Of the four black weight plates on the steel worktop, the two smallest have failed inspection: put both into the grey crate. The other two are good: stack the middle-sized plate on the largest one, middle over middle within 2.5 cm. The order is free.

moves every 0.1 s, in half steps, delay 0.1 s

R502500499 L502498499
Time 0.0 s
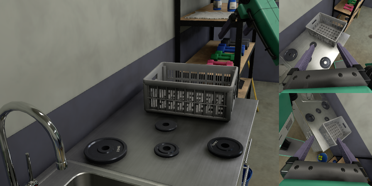C521 R663542554425565492458462583080e757556564 L575549499485566574597497523080e602571421

R502504499 L502504499
R502516499e500518500 L502518499e500518500
R502534499e498536501 L502534499e498536501
R502546499e502546499 L502544499e502546499
R502552499e507548496 L502552499e506550499
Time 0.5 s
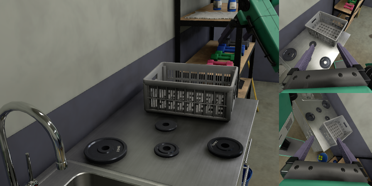C521 R663548554425566492458463583080e757560564 L575555499485566574597497523080e602575421

R502548499e504544498 L502548499e504548500
R502532499e500534500 L502532499e500534500
R502530499e498532501 L501528497e497530499
R501530497e495536503 L501530497e496534500
R501522497e493530504 L502522499e494526501
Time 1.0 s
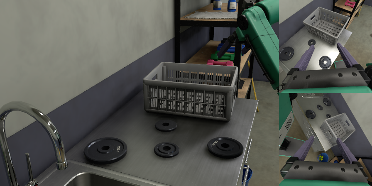C521 R663559554425566492458463583080e758571564 L575566499485566574597497523080e603586421

R502508499
L502500499
hold
hold
hold
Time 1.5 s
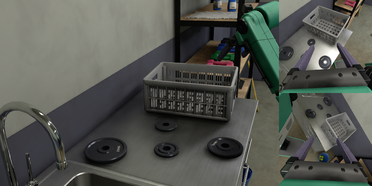C521 R663561554425566492458463583080e757574564 L575568499485566574597497523080e602590421

L500506500499498498500e498506501
L500514500496494497500e492508507
L500524500493488495500e490510508
L499536503491482491495e496514505
L499548503489478488500e508510498
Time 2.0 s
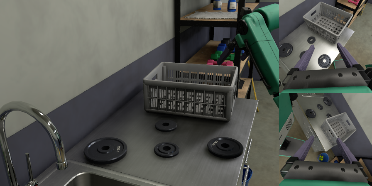C521 R663561554425566492458463583080e757574564 L574572499482569570595494529080e601591422

L498554501486474487493e510504497
L498558501484472488500e512504493
L499560503484472488500e507504496
L499560503485472485500e505498497
L498560501485472485496e507488496
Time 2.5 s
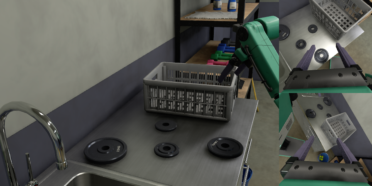C521 R663561554425566492458463583080e757574564 L574588501475580555584489553073e603593421

L499564498485472485500e507492496
L501566497485472485500e496502502
L502568499484472488500e491498505
L500570500484472488500
L502572499485472485500
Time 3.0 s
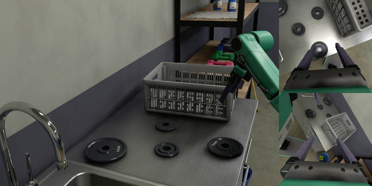C521 R663561554425566492458463583080e757574564 L573607501475590535565489575069e603592421

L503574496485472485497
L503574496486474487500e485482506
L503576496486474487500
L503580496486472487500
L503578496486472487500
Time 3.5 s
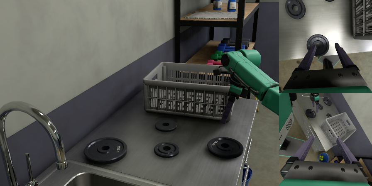C521 R663561554425566492458463583080e757574564 L573628500481597516541493591066e600586422

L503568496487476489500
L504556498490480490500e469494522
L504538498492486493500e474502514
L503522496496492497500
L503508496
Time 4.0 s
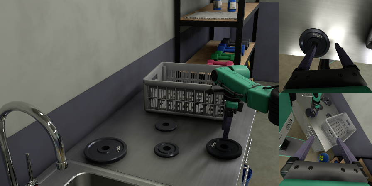C521 R663561554425566492458463583080e757574564 L574644500488599503523500597066e591582427

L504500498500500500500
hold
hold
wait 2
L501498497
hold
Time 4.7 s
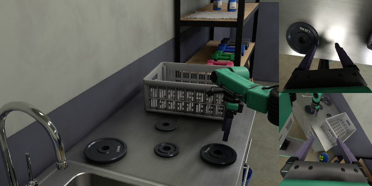C521 R663561554425566492458463583080e757575564 L574645500488599502523500597066e591582427

hold
hold
L496494493500498500500
L487490484500494500500
L473484471500488500500
L463482461500484500500
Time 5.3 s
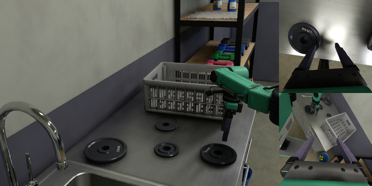C521 R663561554425566492458463583080e757575564 L572644498488599502521500598066e592582426

L461492458500482500500
L464502463500480500500e519506489
L476510477500484500500
L490516490
L498510496499496503500
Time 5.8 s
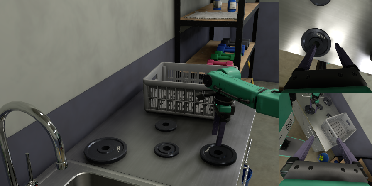C521 R663561554425566492458463583080e757574564 L563643489489599501505500600066e598583423

L504502498
L504498498500500500500
hold
hold
L502510499
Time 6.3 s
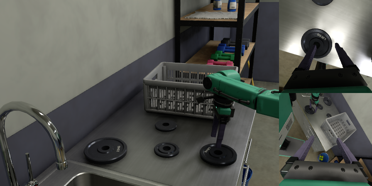C521 R663561554425566492458463583080e757574564 L563644489488599500503500600066e598582423

L502522499
L500530500
L502532499
L502528499
L502520499
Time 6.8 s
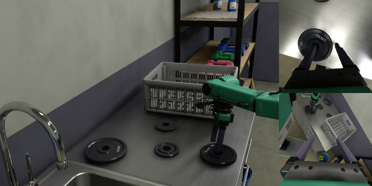C521 R663561554425566492458463583080e757574564 L563651489488599500503500600066e597582423

L501510497
L501502497
hold
hold
L501502497500500500460
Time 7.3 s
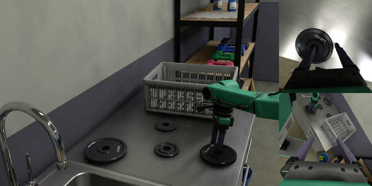C521 R663561554425565492458463583080e757574564 L563653489488599500503500600066e597582423

L501502497500500500460
L501502497500500500460
L499500498500500500490
L499500498500500500490
L499500498500500500490
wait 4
L499494498
L499486498e504508498
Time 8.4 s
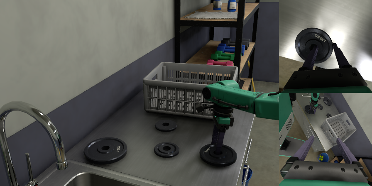C521 R663561554425565492458463583080e757574564 L563653489488599500503500600052e597582423

L499468498
L504450498
L508434498
L506438499
L504456500
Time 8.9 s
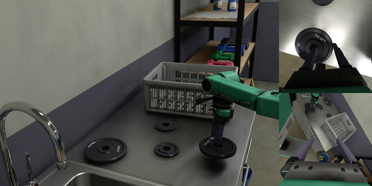C521 R662561554425566492458463583080e757574564 L562644489489599501503499600052e598582422

L502472499
hold
L504490498496500502500
hold
hold
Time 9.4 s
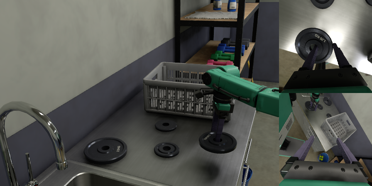C521 R662561554425566492458463583080e757574564 L562640489488599501503499600052e598582422

hold
L505490497496500500500
L499490498495500503500
L488490500e489506504
L470488503498502505500
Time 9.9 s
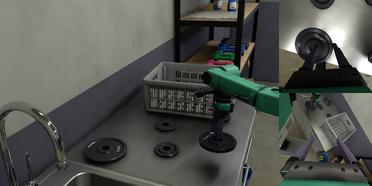C521 R662561554425566492458463583080e757574564 L561640489487599500503500600052e598581423

L448484505499504510500
L427482508499506514500
L411482512498506517500
L400482513499508519500e463504525
L398480514500508521500
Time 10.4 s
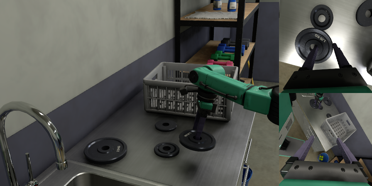C521 R662561554425566492458463583080e757574564 L542639492478597502508499600052e591581427

L398476514500506521500
L398476514500508521500
L398476514500508521500
L398476514500506521500e468502533
L397476515501506522500e467506541
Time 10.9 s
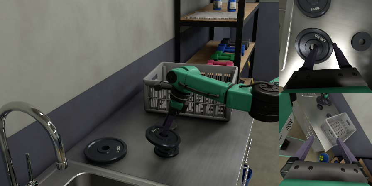C521 R662561554425566492458463583080e757574564 L513636497463592507516499599052e582582435

L397474515501508522500
L398474514500508521500
L400474513500506521500
L401476515501506522500
L403478514501506522500
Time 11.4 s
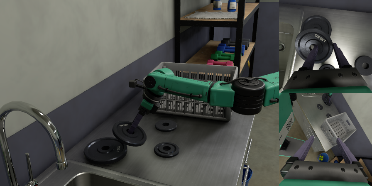C521 R662561554425566492458463583080e757574564 L483633501449585513523499597052e573582448

L418488513499506519500
L440504508499504514500
L465514503498502513500
L487516498
L501516497
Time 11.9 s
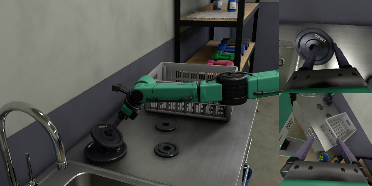C521 R662561554425566492458463583080e758574564 L465637504441579517528500596052e567582464

L504514495
L502512499
L496516500
L489524501
L485526501
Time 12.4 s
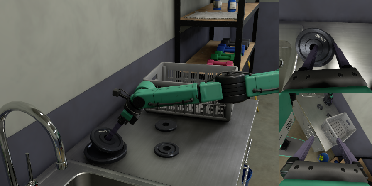C521 R664561554425565492458463583080e758574564 L465642504441579516528502596052e566584468

L485530501
L482534501
L482536501
hold
hold
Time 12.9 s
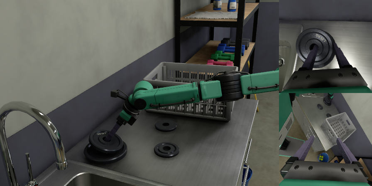C521 R665561554424565492459462583080e757574564 L464643505442580513528504596053e566588478

hold
L487530500
hold
hold
L487530500508500507506
hold
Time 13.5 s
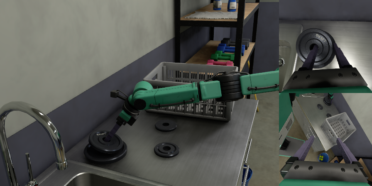C521 R664561554425565492458462583080e757574564 L464644505442580513528504596053e566588478

hold
hold
hold
hold
hold
hold
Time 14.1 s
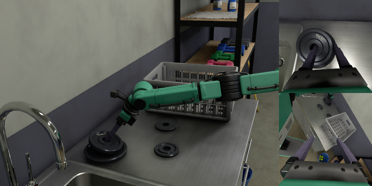C521 R664561554425565492458462583080e757574564 L463644505442580513527504596053e566588478

hold
L487530500511502508510
L487528500511502508504
L482524496
hold
L498500501
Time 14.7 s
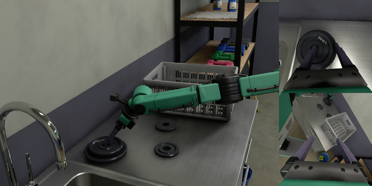C521 R663561554425566492458463583080e757574564 L462647505441579516528502596063e566589476

hold
hold
L503498501500500500505
hold
L503500501500500500509
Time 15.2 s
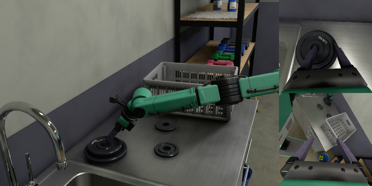C521 R663561554425566492458463583080e757574564 L461648505440578517528501596057e566589475

hold
hold
hold
L504490498
L504478500
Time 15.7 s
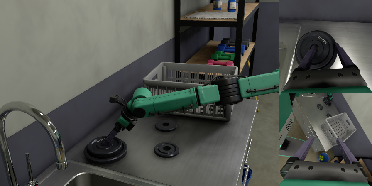C521 R663561554425566492458463583080e757574564 L461648505440578517528501596066e566590476

L506462499
L511452496502500499497
L529460495500498496500
L549476494498496492497
L571490493499496489500
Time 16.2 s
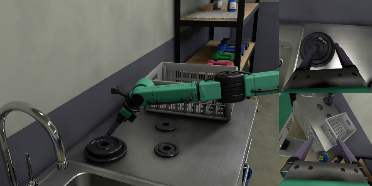C521 R663561554425566492458463583080e757574564 L465639505441579516527500596062e566583469

L591496491498494488497
L601498488497492486500
L605498488498492483496
L606500490497494481500
L606502490497494481497e526502456
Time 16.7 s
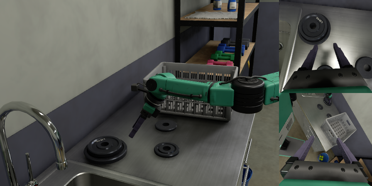C521 R663561554425566492458463583080e757574564 L490638502450586511521499598054e573582449

L607504492497494481500e526504463
L603506492497494481500e522502470
L587516491497494481500e515498478
L567526493496494484500e509500491
L541528496498496488500
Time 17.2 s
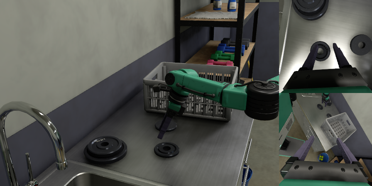C521 R663561554425566492458463583080e757574564 L515640500462592506515500599051e579582438

L519522497
L508512498
L504502498499500498500
hold
hold
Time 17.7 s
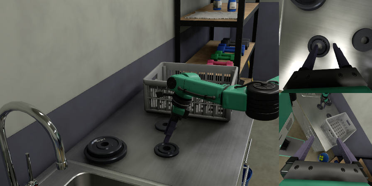C521 R663561554425566492458463583080e757574564 L518644500466594504513500599051e580582438

L502508499
L504518498
L503526496
L503530496
L502526499
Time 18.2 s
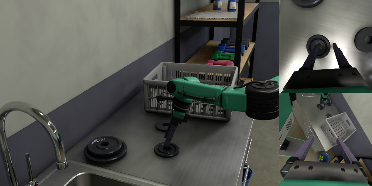C521 R663561554425566492458463583080e757574564 L518649499466594504513501599051e579582438

L502518499
L504510498
hold
hold
L503498501500500500460
L503498501500500500460
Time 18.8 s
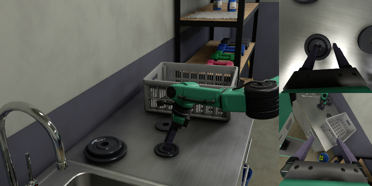C521 R663561554425566492458463583080e757574564 L518653499466594504513500599051e579582439

L503498501500500500460
L502498499500500500465
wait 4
L502492499
L502482499
L502466499
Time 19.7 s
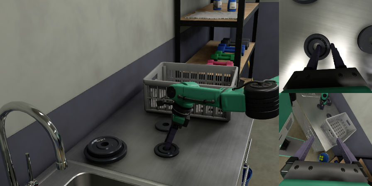C521 R663561554425566492458463583080e757574564 L518653499466594504513500599036e579582439

L504452498
L506444499
L506446499e504504498
L504460498
L502476499
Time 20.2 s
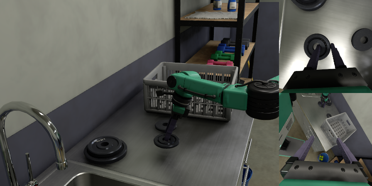C521 R663561554425566492458463583080e757574564 L519642499466594504513500599036e580582438

L502488499
hold
L504494498
hold
hold
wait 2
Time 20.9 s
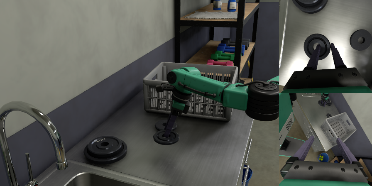C521 R663561554425566492458463583080e757574564 L518639499466594505513500599036e580582437

L506494499
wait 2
L504494498498500501500
hold
L504490503
L508482510498502501500
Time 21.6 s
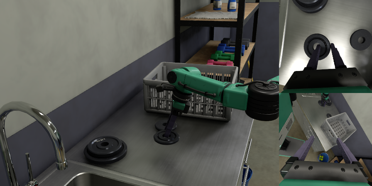C521 R663561554425566492458463583080e757574564 L519639499466594504513500599036e580582437

L510466522498506501500
L514448538501508502500
L517432552501510502500
L520420562498512501500
L523412567498514501500
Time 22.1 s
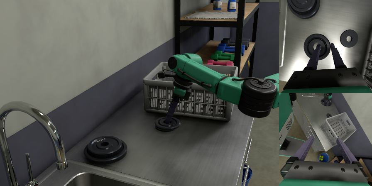C521 R663561554425566492458463583080e757574564 L521627509467594506520501598036e577581442

L522412570500514500500
L523414572501514502500
L525418575501514502500
L527430583501516502500
L530446593501516502500
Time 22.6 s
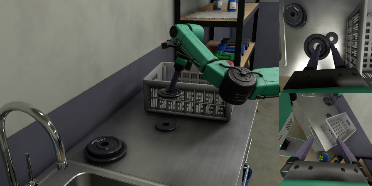C521 R663561554425566492458463583080e757574564 L527605530468594511533500595036e569578459

L531464599499514503500
L532480604501514502500e497478586
L532490605501514502500e504480582
L532492604501514502500
L534496604501514502500
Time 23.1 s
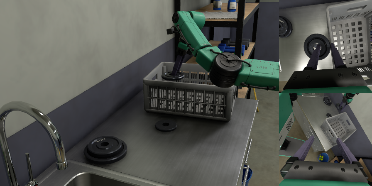C521 R663561554425566492458463583080e757574564 L535600558470594515545501589036e566574482

L534496604501514502500
L532500604501514502500
L530508600501512502500
L525528584501512502500
L520554562502508504500
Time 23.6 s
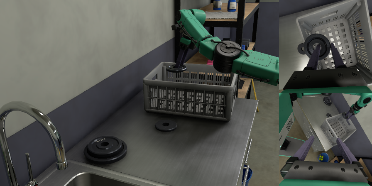C521 R663561554425566492458463583080e757574564 L543602587473595518556500583036e574570507

L512578534502504504500
L504596511
L499604498
L498606492
L499600494
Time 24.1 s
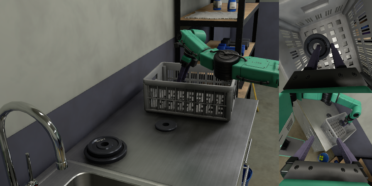C521 R663561554425566492458463583080e757574564 L545627594473594520559500581036e576579512

L502590495498500501500
L503570496
L503546496
L502528495
L502520495
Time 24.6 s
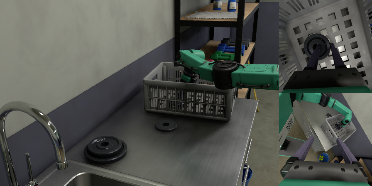C521 R663561554425566492458463583080e757574564 L545647594473594519559500581036e576588511

L502510495
L503500496
hold
hold
L501500497501500502513
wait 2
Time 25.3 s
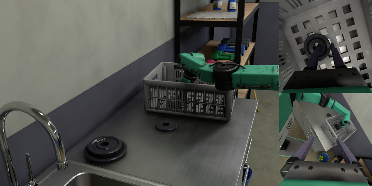C521 R663561554425566492458463583080e757574564 L545650594472594520559500581036e576589511

hold
hold
hold
L502488499
L501474497
L500450496
